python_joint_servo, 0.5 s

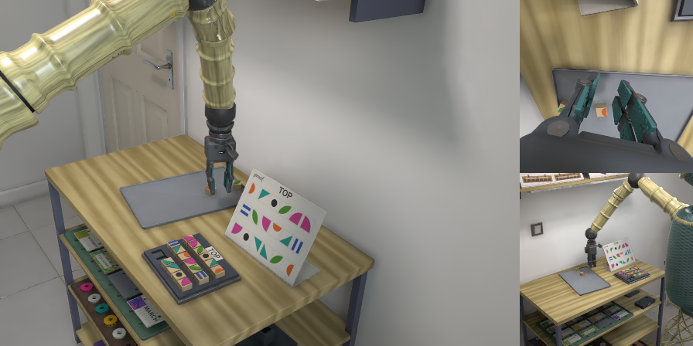R joints 123 28 11 94 -43 -36 -17, 771 -379 81, 0 0 -100, -60 80 0, 34. Torso joints 701. Base. Camera -412 -933 825, 83 30 -47, 36 -93 4
arm.servo_j([2.139, 0.482, 0.186, 1.643, -0.756, -0.621, -0.301])
arm.gripper.move(0.034)
torso.move(0.701)
base.move(0.000, 0.000, 0.000)

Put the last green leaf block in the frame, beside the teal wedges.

arm.servo_j([1.993, 0.424, 0.276, 1.328, -0.634, -0.764, -0.263])
